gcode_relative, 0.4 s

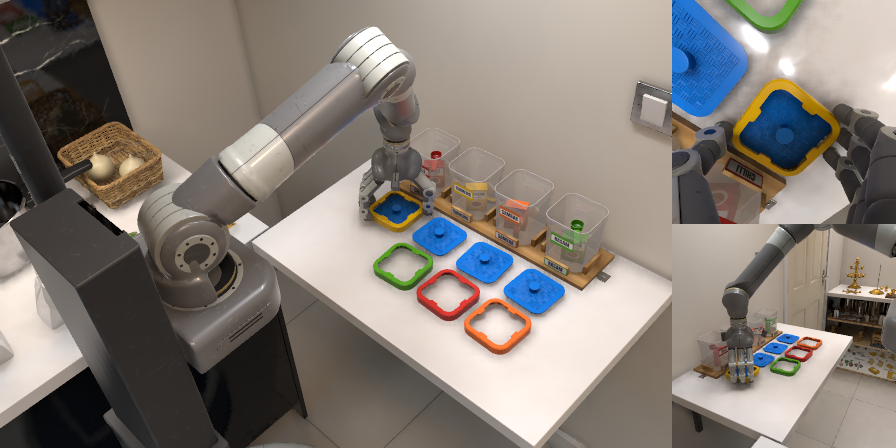R 633 99 31, -4 4 -100, -60 80 5, 122, tips 0 -72 176, 30 65 178, 0 73 178, -30 64 179. Camera -301 -829 1193, 46 58 -67, 71 -70 -11

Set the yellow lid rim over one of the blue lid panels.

G91 G1 X0.6 Y0.0 Z-3.4 A-1.5 B-1.7 C0.4 S107.0
M100 (thumb) 0.0 -2.8 0.2
M100 (index) 0.0 1.2 -0.1
M100 (middle) 0.0 0.9 0.0
M100 (ring) 0.0 1.6 0.0
